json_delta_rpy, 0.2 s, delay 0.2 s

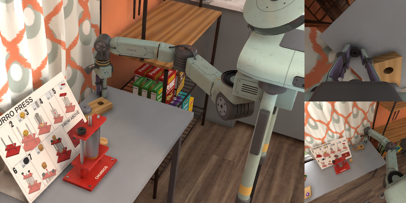R 863 -153 23, 0 0 -100, -79 61 0, 27. Base. Camera -10 1414 1147, 31 -78 -55, -91 -41 7

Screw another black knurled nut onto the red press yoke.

{"arm": {"position": {"x": -6.8, "y": 13.2, "z": 32.3}, "rotation": {"roll": -0.4, "pitch": -0.2, "yaw": 6.5}, "grip": 0.14}}
